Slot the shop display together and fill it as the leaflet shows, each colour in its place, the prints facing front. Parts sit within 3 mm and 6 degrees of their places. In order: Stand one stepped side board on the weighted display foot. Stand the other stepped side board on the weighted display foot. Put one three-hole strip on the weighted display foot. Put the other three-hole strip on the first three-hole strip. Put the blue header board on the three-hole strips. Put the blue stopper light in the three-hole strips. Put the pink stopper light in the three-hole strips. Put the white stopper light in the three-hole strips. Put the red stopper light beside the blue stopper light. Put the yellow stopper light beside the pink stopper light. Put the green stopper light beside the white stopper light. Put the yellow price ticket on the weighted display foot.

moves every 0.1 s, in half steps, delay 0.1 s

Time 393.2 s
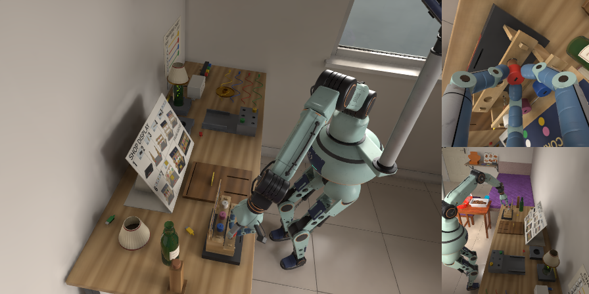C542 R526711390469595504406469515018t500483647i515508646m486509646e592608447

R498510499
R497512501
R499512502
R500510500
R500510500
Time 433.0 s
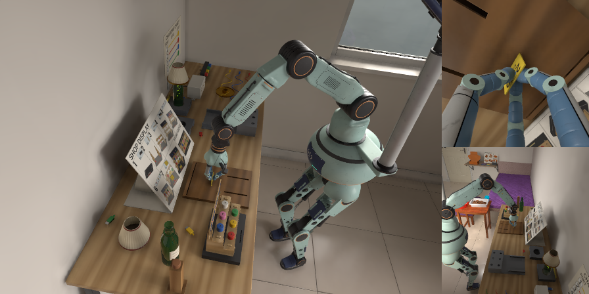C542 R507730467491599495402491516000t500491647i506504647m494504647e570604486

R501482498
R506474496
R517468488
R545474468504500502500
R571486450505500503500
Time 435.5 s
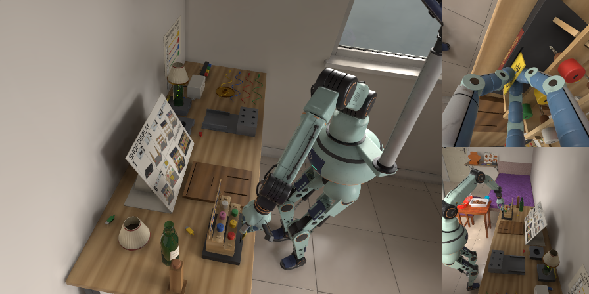C542 R538722399480597509404478517000t500491647i506504647m494504647e592607447

R498502499501500503500
R497508501500498504500
R498510499500498504500
R498510499500498504500
R498508499
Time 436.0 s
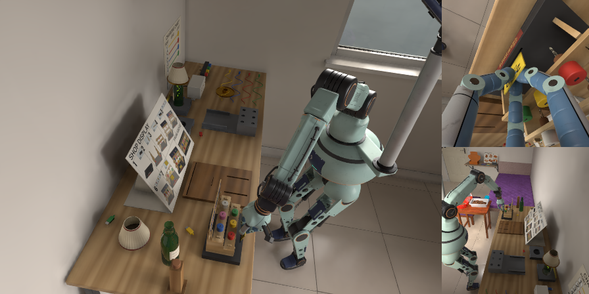C542 R537723399477597509404475516000t500491647i506504647m494504647e592608447

R499508502
R500508500
R500506500
R503504499
hold
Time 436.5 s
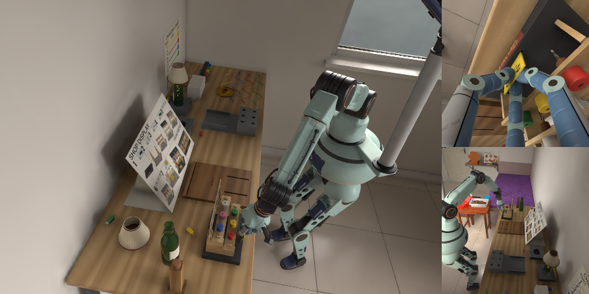C542 R537725399476597509404475515000t500491647i506504647m494504647e592609446

R503502499
R500502500
R498502499
R496502498
R496502498495498502500
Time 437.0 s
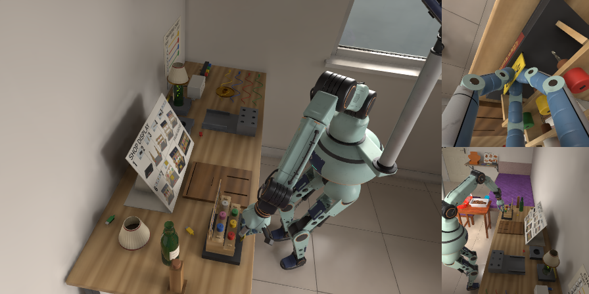C542 R537726399476597509404475515000t500491647i505504647m494504647e592609446

R496502500490496502500
R498502504488498501500
R497504505485498504500
R496506507486496506500
R499506506491498509500
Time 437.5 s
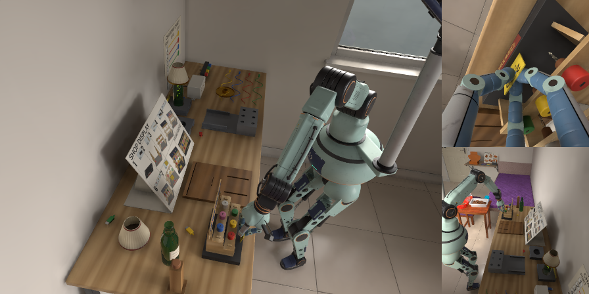C542 R536727399473596499405474515000t500491647i505504647m494504647e591606449

R498506504497500510500
R497506501502500510500
R497508501502500510500
R497508501503500508500
R497508501502500505500
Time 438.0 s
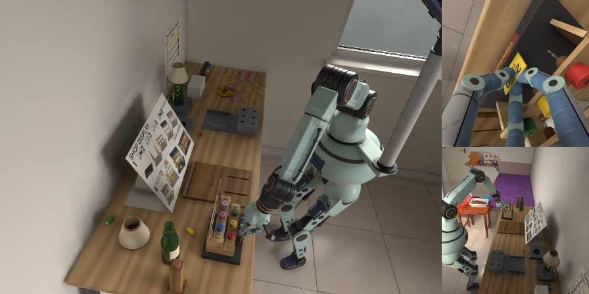C542 R535728400465594497407466515000t500491647i505505647m494505647e592605449

R498508499500500504500
R498508499500500504500
hold
R500502500
hold
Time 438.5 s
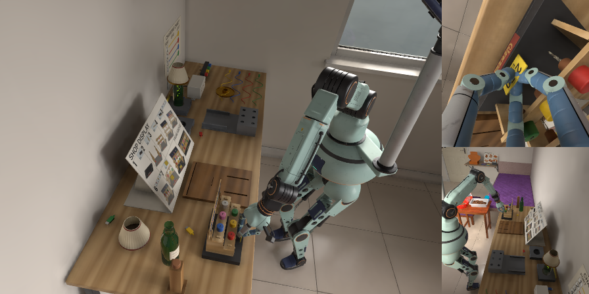C542 R535730400462593498408463515000t500491647i505505647m494505647e592606448

hold
Rt500508496i491492494m509494494
Rt500504498i496497497m504497497
Rt500499500i501500500m499500500
Rt500497500i502501500m498501500
Rt500495500i504502500m496502500
Rt500494500i507503500m495502500
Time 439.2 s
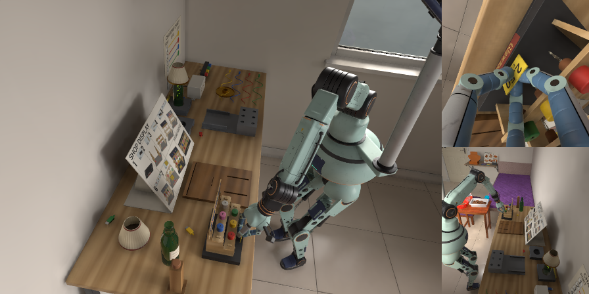C542 R535730400462593498408463515005t500489647i507507647m492506647e592606448

Ri507502500
Rt500499500i504500500
hold
hold
R500490500
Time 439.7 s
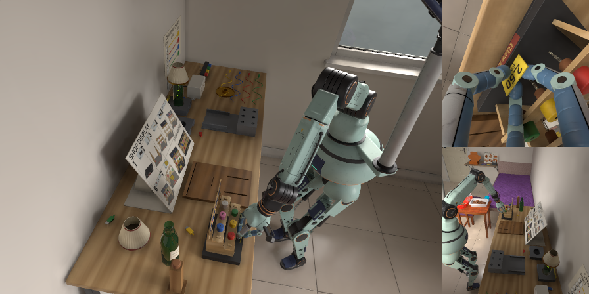C542 R535730400462593498408463515014t500485647i513508647m487508647e592607448

R504478500
R512472499
R520470501
R526468511502500501500
R528466525503502504500t500495500i504502500m495502500
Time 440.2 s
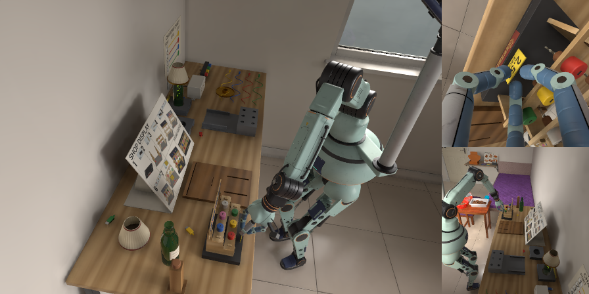C542 R538723400462592498408462515014t500485647i513508647m487508647e595602449

R524468547505502504500t500483500i515508500m485508500
R517470566505502504500t500483500i515509500m485508500
R514470576505504507500
R513470578505504507500i505503500
R513470578505502507500
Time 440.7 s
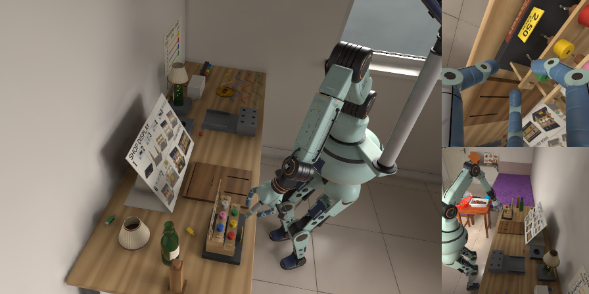C542 R544715416457590502411457515048t500468647i528516647m473516647e600590457

R513470578505502507500
R513474573505504507500
R512476566505504507500
R507482548505502504500
R505488531504502502500
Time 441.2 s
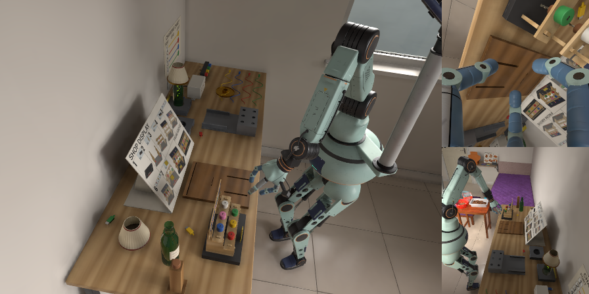C542 R547707436451587506414451515049t500467647i528516647m472516647e604580468

R502496514
R500500504502500501500
hold
hold
hold
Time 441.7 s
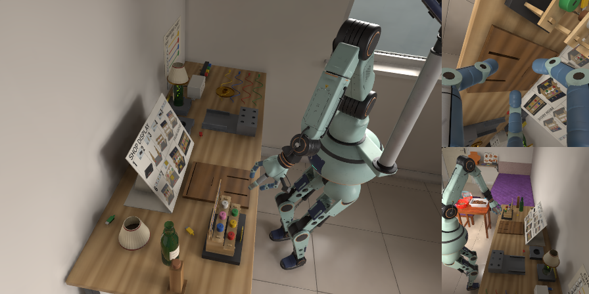C542 R547706439450586508415450515049t500467647i528516647m472516647e605578470

hold
hold
hold
hold
hold
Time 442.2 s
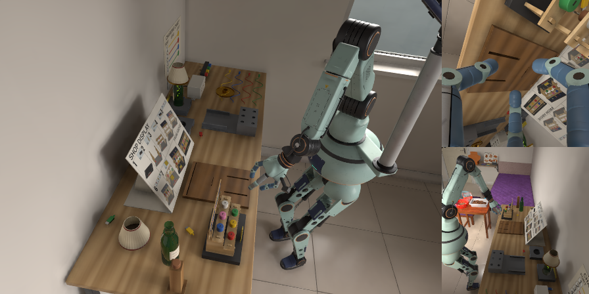C542 R547706439450586508415450515049t500467647i528516647m472516647e605578470

hold
hold
hold
hold
hold
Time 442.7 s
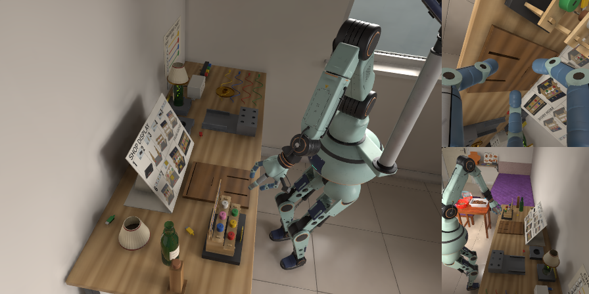C542 R547706439450586508415450515049t500467647i528516647m472516647e605578470

done
